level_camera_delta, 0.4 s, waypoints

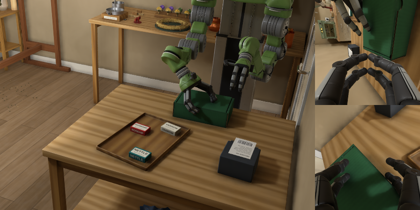R 237 728 1409, 58 67 -46, -79 34 -50, 80, tips 18 -48 147, 18 48 147, -18 49 146, -18 -50 147. L 380 676 1491, -32 51 -80, 19 86 47, 0, tips 18 8 146, 18 -7 146, -18 -7 146, -18 8 146. Base. Camera 808, 2 46 89, 100 -5 0

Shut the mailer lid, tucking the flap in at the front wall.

R481469504500501500491t500504500i500495500m500500500r500505500 L508493405502497498530t500515500i500485501m500485501r500515500 B500500500
